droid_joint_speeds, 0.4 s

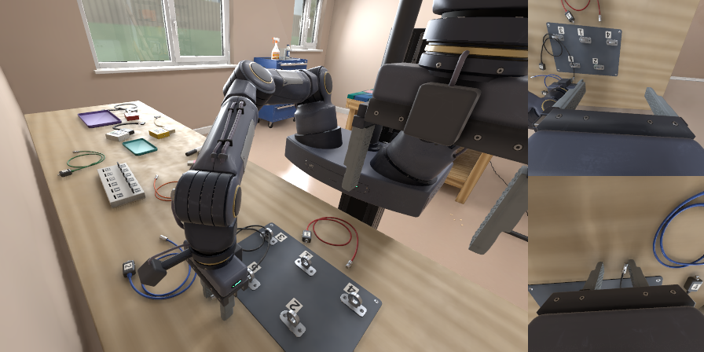R joints -13 88 33 35 -55 74 -141, 624 59 20, 0 0 -100, 1 -100 0, 44. L joints -4 26 0 78 -21 78 9, 514 249 292, 0 0 -100, 0 100 0, 110. Torso joints 541. Base. Camera 751 281 426, -61 -60 -51, -72 69 5

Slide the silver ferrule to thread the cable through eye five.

[-0.01, -0.10, 0.01, 0.05, 0.03, 0.06, 0.01, 0.60, 0.00, 0.00, 0.00, 0.00, 0.00, 0.00, 0.00, 0.00, 0.000, 0.000, 0.000, 0.000]
